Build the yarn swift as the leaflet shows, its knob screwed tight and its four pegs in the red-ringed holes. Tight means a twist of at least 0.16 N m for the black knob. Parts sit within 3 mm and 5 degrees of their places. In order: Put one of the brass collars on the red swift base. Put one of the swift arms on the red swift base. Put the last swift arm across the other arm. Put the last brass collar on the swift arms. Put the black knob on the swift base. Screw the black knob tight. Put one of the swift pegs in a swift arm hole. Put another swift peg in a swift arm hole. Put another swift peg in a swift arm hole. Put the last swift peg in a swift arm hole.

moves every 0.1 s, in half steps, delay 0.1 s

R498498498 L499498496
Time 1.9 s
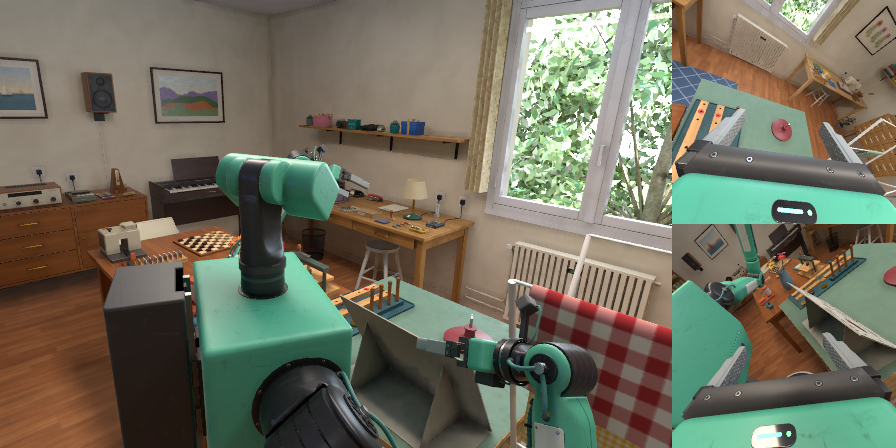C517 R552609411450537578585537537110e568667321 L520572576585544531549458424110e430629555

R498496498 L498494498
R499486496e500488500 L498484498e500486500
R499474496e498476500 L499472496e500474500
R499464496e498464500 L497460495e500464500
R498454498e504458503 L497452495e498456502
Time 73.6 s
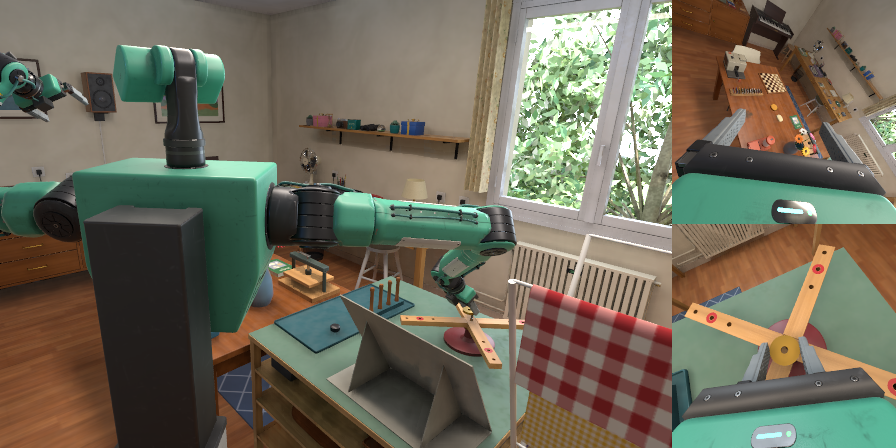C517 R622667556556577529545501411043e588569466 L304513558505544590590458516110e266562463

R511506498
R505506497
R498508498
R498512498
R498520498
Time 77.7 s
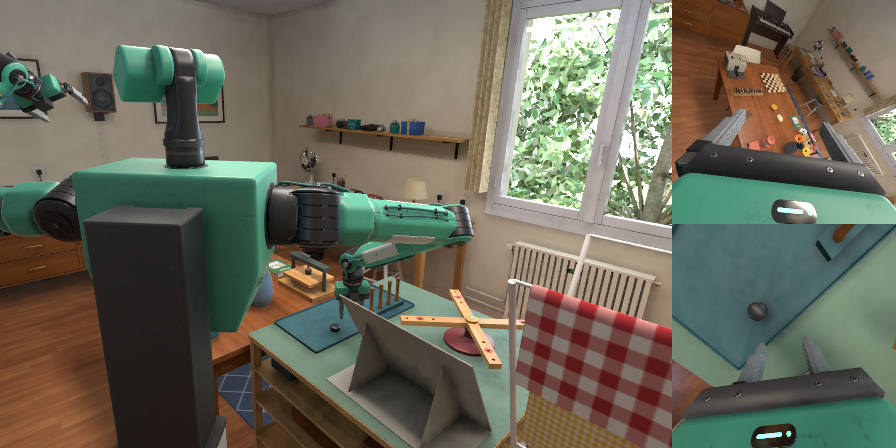C517 R515679562499600506598500518052e570577505 L303513558504544590590458516110e266562463

R460526531494482499500
R479522515498492500500
R493514505498498500500
R500508500500498500500
R502504500
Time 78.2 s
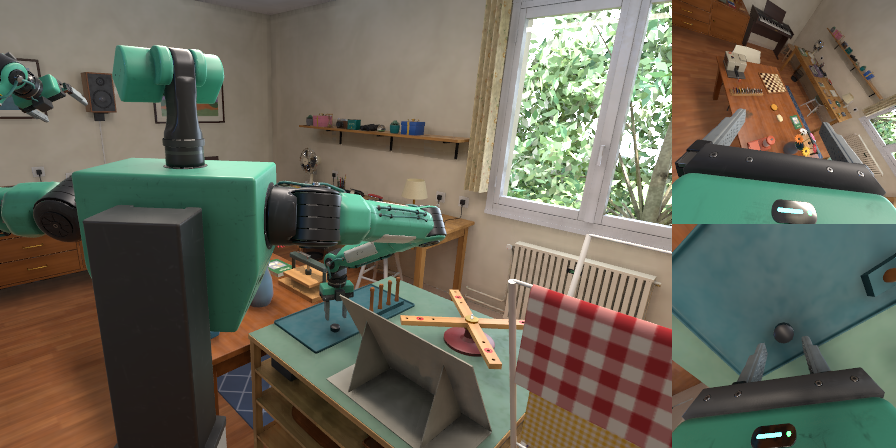C517 R506684568500600500596500529052e562581512 L303513558505544590590458516110e266562463

hold
R500500498
hold
hold
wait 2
R505498497
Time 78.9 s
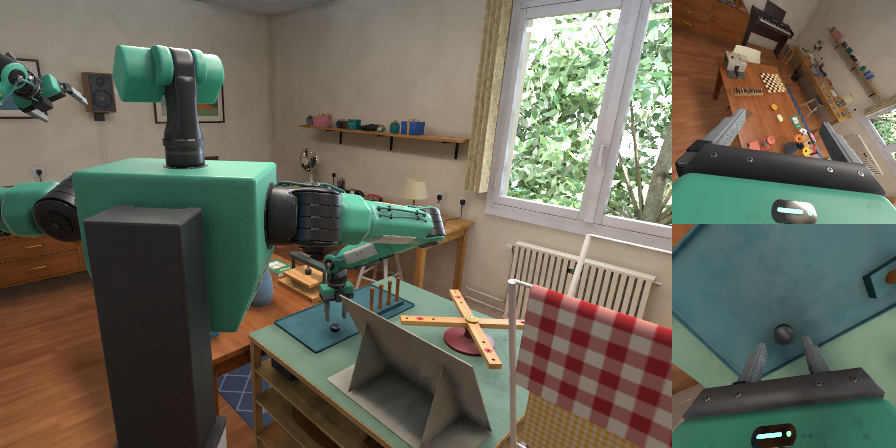C517 R506685569500600501596500529052e562581512 L303513558505544590590458516110e266562463

hold
hold
hold
R498522500
R498542502
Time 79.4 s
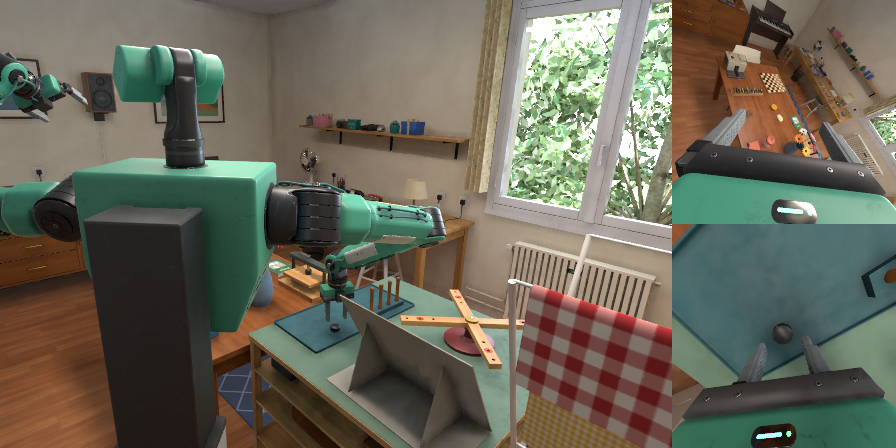C517 R507687569500600501596500529052e562583513 L303513558505544590590458516110e266562463

R498544500
R500536498
R502526498
R502514498
R502506498
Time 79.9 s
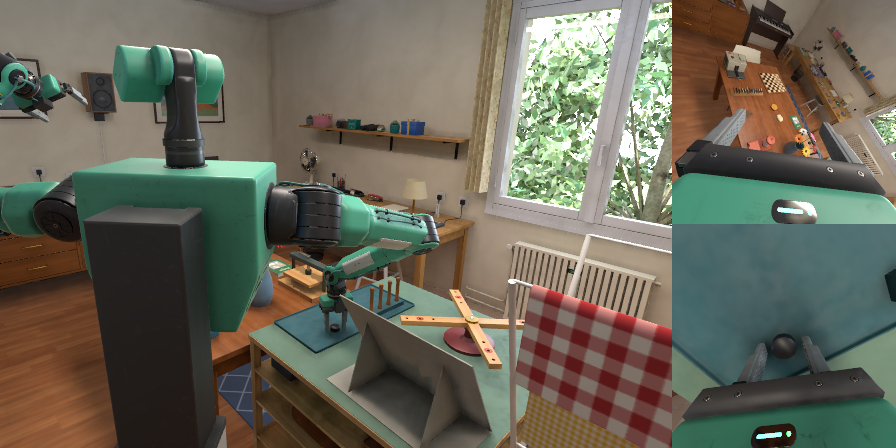C517 R506696569500600501596500529052e559588514 L303513558505544590590458516110e266562463

hold
R500498498
R500498498500500500460
R500498498500500500460
R500498498500500500460
R500498498500500500490
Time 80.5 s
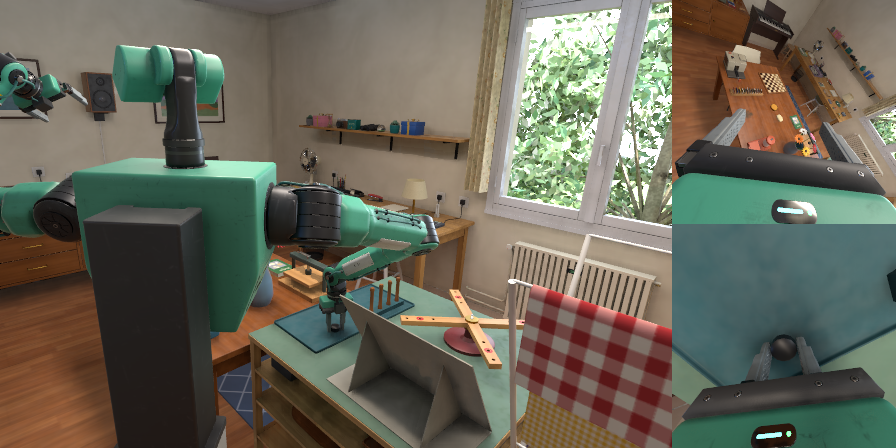C517 R506696569500600501596500529034e559588514 L303513558505544590590458516110e266562463

R502496498500500500490
R510480500500496500490
R522462502500492500500
R548456505500482500500e527464485
R570458509500470500500
